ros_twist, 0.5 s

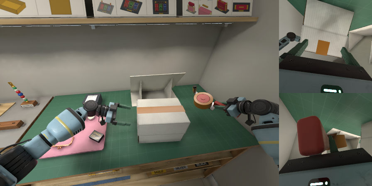R 558 -521 168, 74 17 -65, -48 81 -34, 22. L 527 36 150, 0 -94 -33, 100 0 -1, 110. Base. Camera 135 -5 626, 78 -4 -62, -6 -100 0

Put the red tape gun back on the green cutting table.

right_twist: {linear: {x: 0.011, y: -0.033, z: -0.151}, angular: {x: 0.54, y: 0.07, z: -0.45}}
right_gripper: {position: 0.000}
left_twist: {linear: {x: 0.000, y: 0.000, z: 0.000}, angular: {x: 0.00, y: 0.00, z: 0.00}}
left_gripper: {position: 0.110}
cmd_vel: {linear: {x: 0.000, y: 0.000}, angular: {z: 0.000}}
